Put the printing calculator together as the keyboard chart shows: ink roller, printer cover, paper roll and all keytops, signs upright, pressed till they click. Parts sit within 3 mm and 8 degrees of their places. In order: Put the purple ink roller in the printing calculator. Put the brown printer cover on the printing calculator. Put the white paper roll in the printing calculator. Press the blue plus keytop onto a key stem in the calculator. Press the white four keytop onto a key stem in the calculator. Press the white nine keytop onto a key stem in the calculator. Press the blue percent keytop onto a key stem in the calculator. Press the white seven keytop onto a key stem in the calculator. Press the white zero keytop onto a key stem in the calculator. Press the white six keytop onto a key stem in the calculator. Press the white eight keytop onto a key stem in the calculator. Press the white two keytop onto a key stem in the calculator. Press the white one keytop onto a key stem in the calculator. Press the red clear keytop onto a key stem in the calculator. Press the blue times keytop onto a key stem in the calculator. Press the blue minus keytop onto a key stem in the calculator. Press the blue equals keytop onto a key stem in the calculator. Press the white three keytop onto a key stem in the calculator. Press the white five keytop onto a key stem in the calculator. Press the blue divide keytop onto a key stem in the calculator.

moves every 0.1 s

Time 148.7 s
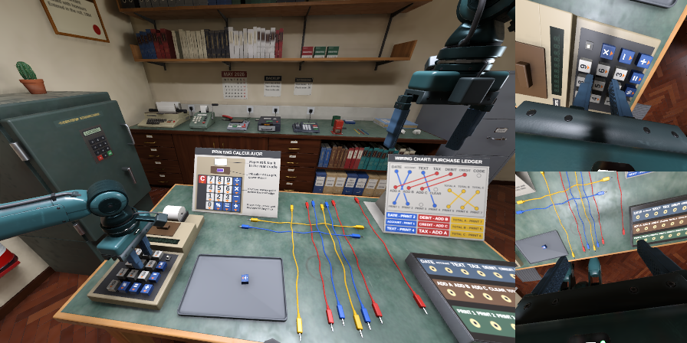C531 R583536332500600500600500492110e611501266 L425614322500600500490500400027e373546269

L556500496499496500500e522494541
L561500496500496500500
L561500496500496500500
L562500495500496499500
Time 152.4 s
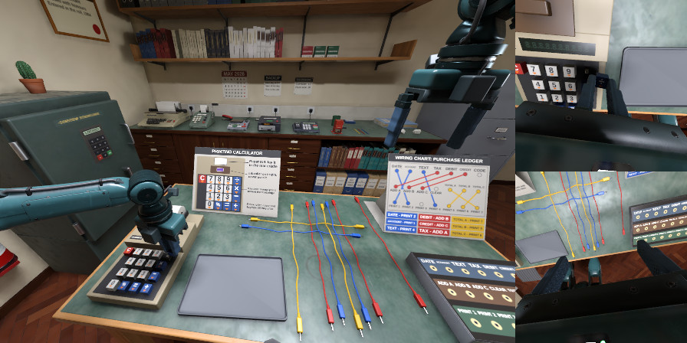C531 R583535332500600500600500492110e610500266 L439611327500600500598500479019e380544282

L482506503500488501500
L493502501500496501500
hold
hold
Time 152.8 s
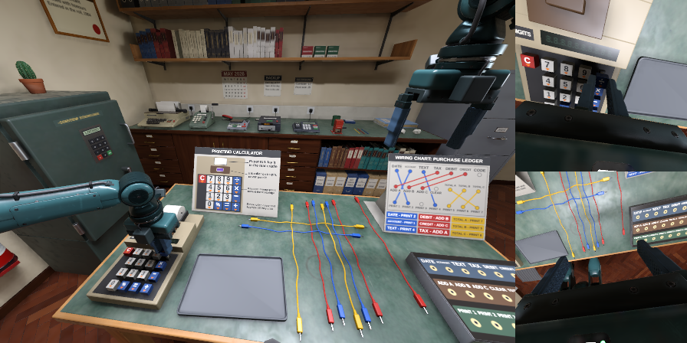C531 R583535332500600500600500492110e610500266 L434613328500600500599500490019e378545280

L501505500
L501510500
L500511499
L500508500
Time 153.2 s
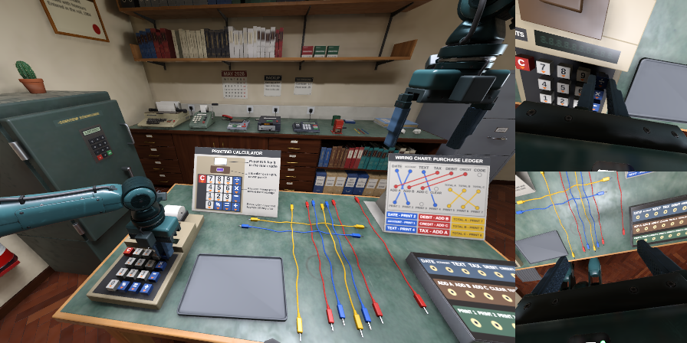C531 R583535332500600500600500492110e610500266 L435616328500600500599500489019e379546280

L500504500
hold
hold
L500500500500500500510
L500500500500500500504
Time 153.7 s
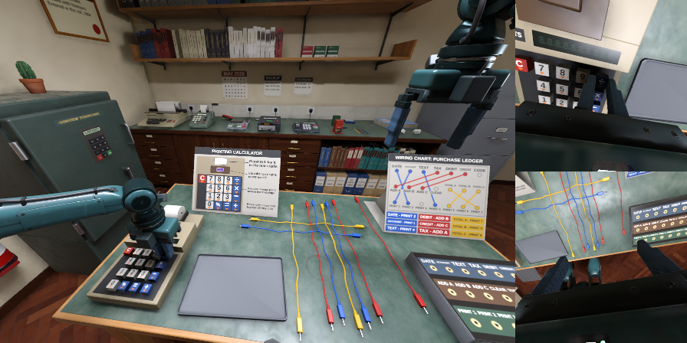C531 R583535332500600500600500492110e610500266 L435617328500600500599500489023e379546280

hold
hold
L501499500
L501497500
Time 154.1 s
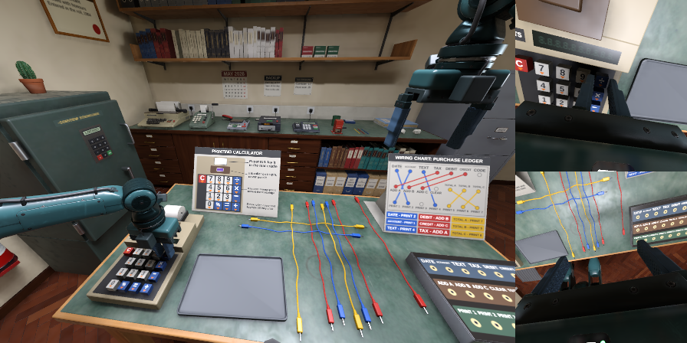C531 R583535332500600500600500492110e610500266 L435617328500600500599500489023e379546280

L500495500
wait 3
L500500500500500500490
hold
hold
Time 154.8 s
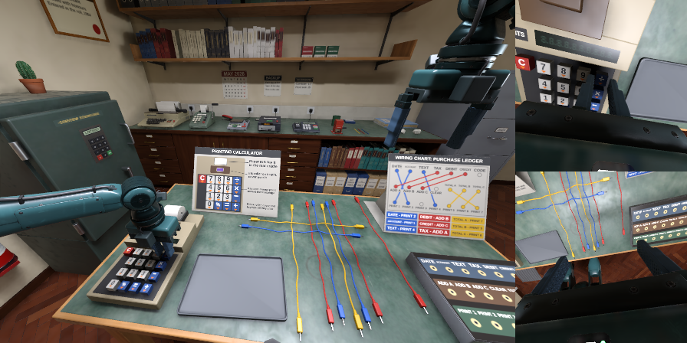C531 R583535332500600500600500492110e610500266 L435616328500600500599500489023e378546280

hold
hold
hold
L500502500
